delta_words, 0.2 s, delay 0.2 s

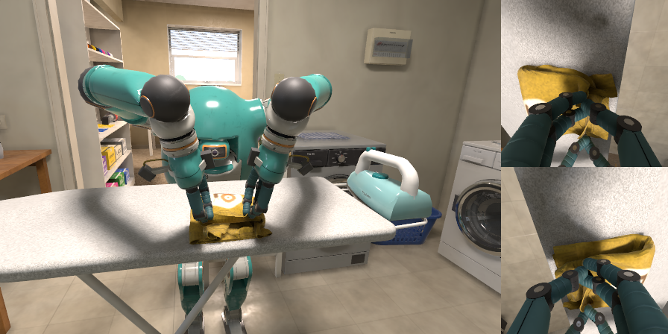R -87 244 501, 18 95 26, -18 -23 96, 0, tips 0 -4 144, 12 7 147, -12 -1 144. L 10 241 519, -26 95 18, 12 22 -97, 0, tips 0 4 144, 12 -6 146, -12 -1 145. Camera 1165, 1 28 96, 100 -2 0

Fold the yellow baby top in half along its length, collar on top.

R right 1 up 1 near 7 open 19t500485502i500511500m500518502 L up 1 near 6 tipaway 0 open 21t500515501i500488500m500483501
